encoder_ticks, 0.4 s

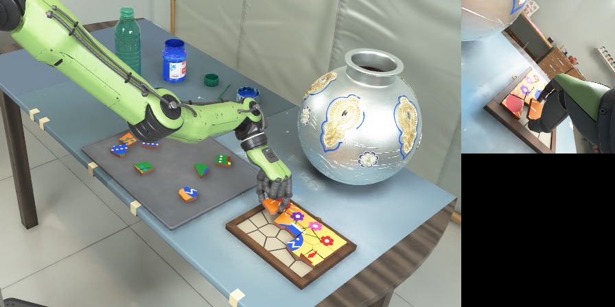R joints 11 44 52 -88 97, 294 -647 55, -23 -4 -97, -47 -87 15, 27, tips 15 18 124, 15 75 125, 7 45 62, -10 43 56. Torso joints 774. Base. Camera -762 -727 932, 80 15 -58, 23 -97 8
2172,2545,2644,1042,3149,27,15,18,124,15,75,125,7,45,62,-10,43,56,774,0,0,2048

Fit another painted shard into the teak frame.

2186,2533,2602,1082,3155,11,15,32,122,16,62,123,7,45,63,-10,43,55,774,0,0,2048
